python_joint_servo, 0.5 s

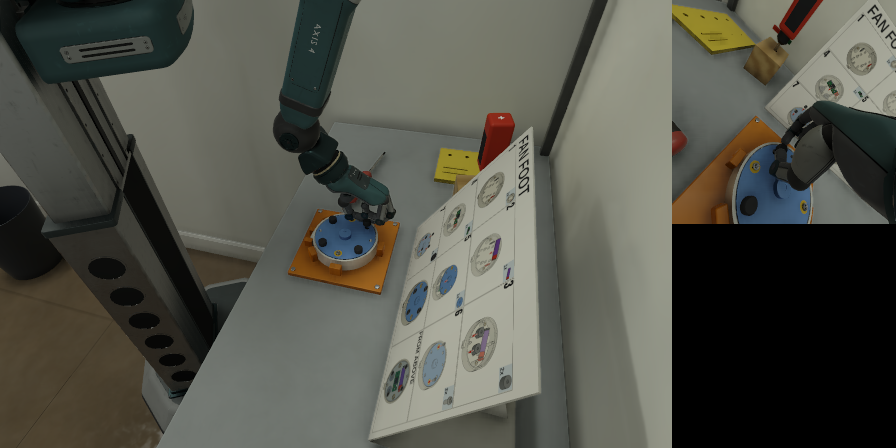R joints 28 76 123 -56 0, 393 -158 53, 0 0 -100, 89 -46 0, 4, tips 17 33 107, 18 59 108, 6 45 65. Torso joints 839. Base. Camera 248 -704 632, 11 69 -71, 98 -21 -5
arm.servo_j([0.484, 1.327, 2.153, -0.982, -0.003])
arm.gripper.move(0.004)
arm.move_thumb(0.017, 0.033, 0.107)
arm.move_index(0.018, 0.059, 0.108)
arm.move_middle(0.006, 0.045, 0.065)
torso.move(0.839)
base.move(0.000, 0.000, 0.000)

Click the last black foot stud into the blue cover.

arm.servo_j([0.480, 1.359, 2.127, -0.987, 0.000])
arm.gripper.move(0.001)
arm.move_thumb(0.017, 0.035, 0.106)
arm.move_index(0.018, 0.056, 0.107)
